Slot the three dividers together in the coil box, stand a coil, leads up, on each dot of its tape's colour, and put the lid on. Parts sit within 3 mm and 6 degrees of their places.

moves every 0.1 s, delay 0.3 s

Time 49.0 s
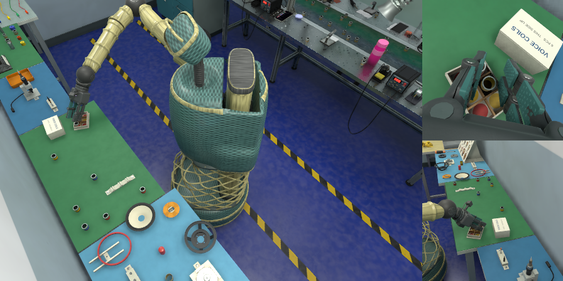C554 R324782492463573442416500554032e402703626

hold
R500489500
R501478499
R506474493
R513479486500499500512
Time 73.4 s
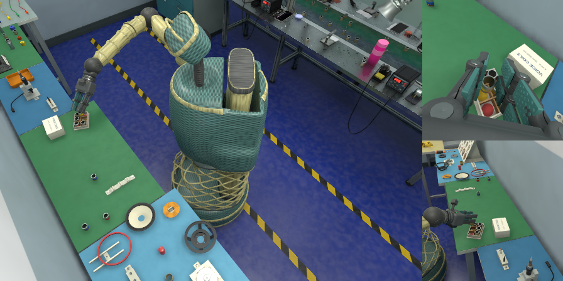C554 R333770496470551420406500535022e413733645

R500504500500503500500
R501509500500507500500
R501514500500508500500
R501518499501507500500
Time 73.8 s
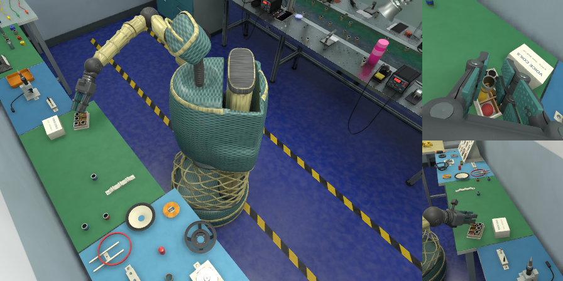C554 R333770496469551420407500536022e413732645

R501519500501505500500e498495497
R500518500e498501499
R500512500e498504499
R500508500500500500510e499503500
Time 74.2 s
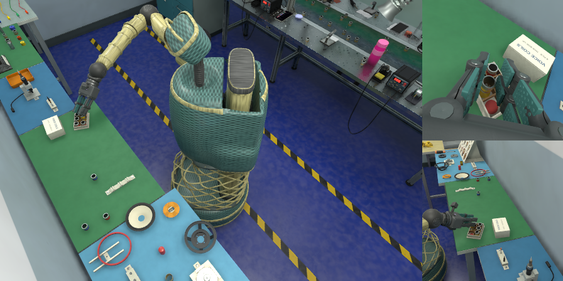C554 R334777496461552424411500545022e414729645

R501504500500500500507
R501501499
hold
hold
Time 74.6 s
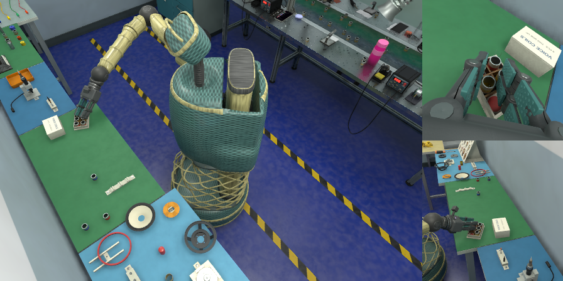C554 R334782496460552424411500546030e413729644

hold
R500488500
R500478498
R504475491
R509481481500500500511
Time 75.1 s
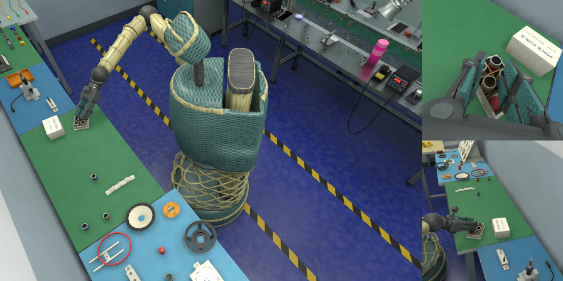C554 R334782496460552424411500546029e413729644

R514489467
R519496455501501500500e471500476
R522500450
R522500449500501500500
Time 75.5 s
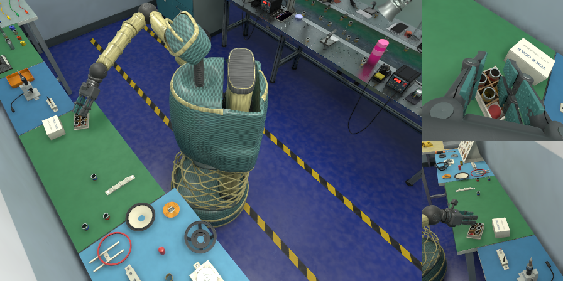C554 R335773492460552424411500546030e412724643

R523500450500501500500
R523500449500502500500
R522499449e464513458
R522500449500501500500e465511454
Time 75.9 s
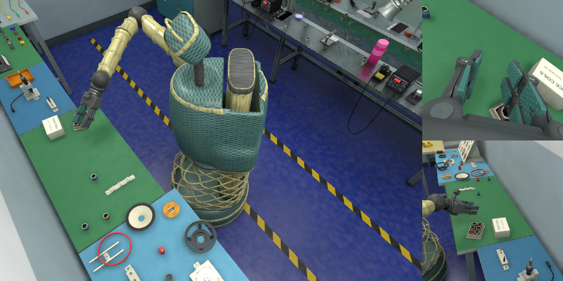C554 R344772472459553425412499547040e398725631

R523500450e467509450
R523500450500501500500e469507449
R523500450e472504444
R522500449501501500500e474502441
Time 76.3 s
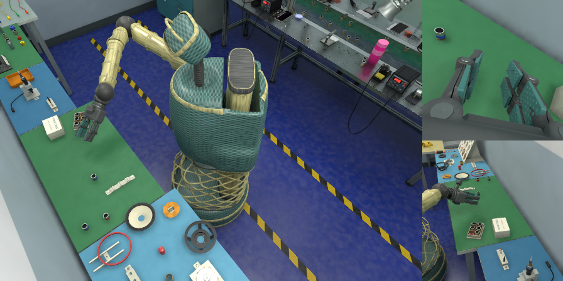C554 R353772451458553426413500549040e382730613

R522500449
R523500450500501499500
R523500450
R523499450500501500500
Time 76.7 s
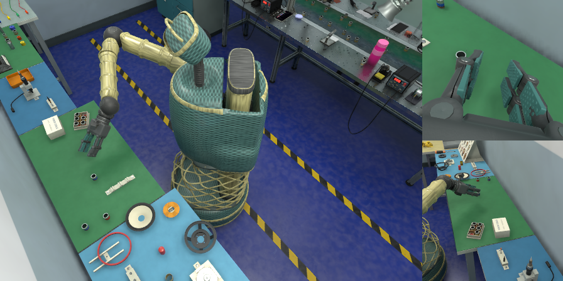C554 R363772429457554428414499551040e370731590

R523500450
R523500450500501500500
R522500450500502500500e496502438
R522500450e500503437
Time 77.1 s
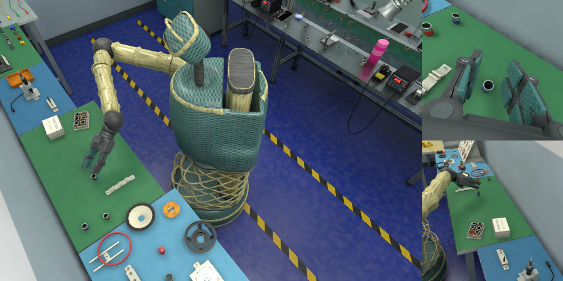C554 R372772407457555428414500552040e362731564

R523500450500501500500
R523500451501501500500
R522499452
R520501456500501500500
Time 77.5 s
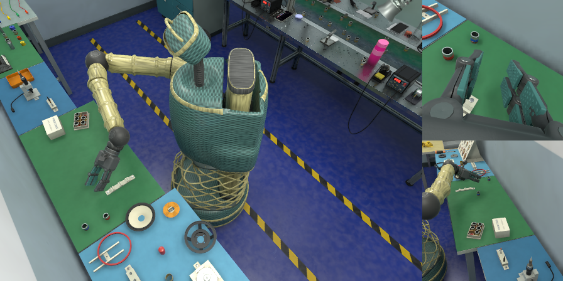C554 R381772385455555430416500554040e360731537

R514506469
R508511483
R502509494
R500503499
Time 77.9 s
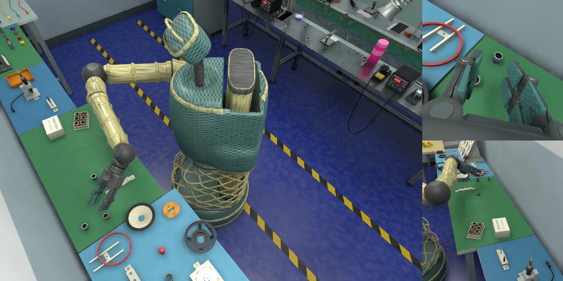C554 R391772365454556431416500555040e363730512

hold
hold
hold
hold
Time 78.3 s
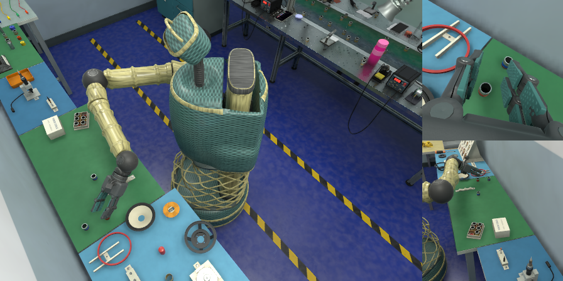C554 R392775360454556431417500555040e364732507

R500500501
hold
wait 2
R500508500
R500516500
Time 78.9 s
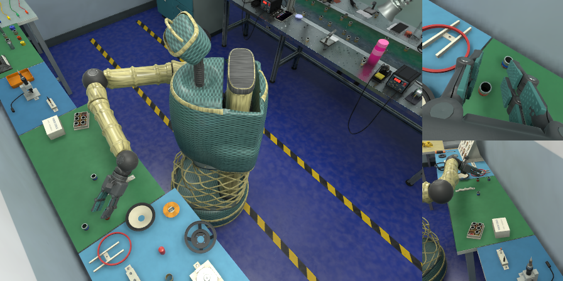C554 R392775360454556431417500555040e364732507

R500519500
R500516500
R501509500
hold
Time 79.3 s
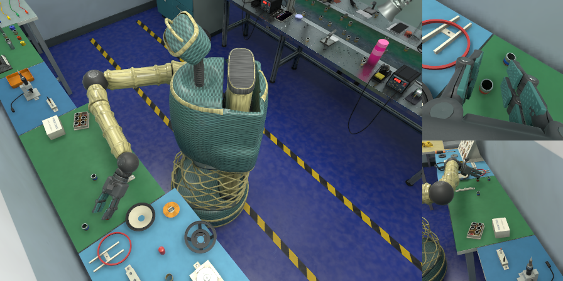C554 R392780360454556431417500555040e364735507

hold
R500500500500500500478
hold
hold
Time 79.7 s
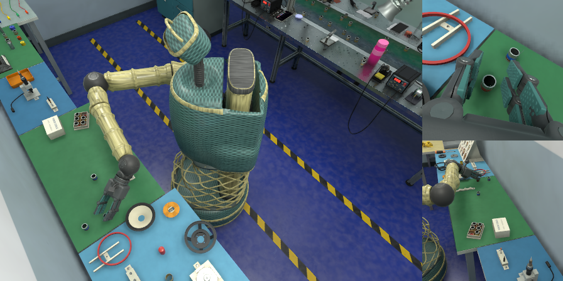C554 R393783360454556431417500555040e364737507

hold
R500497500
R500486500
R499473502
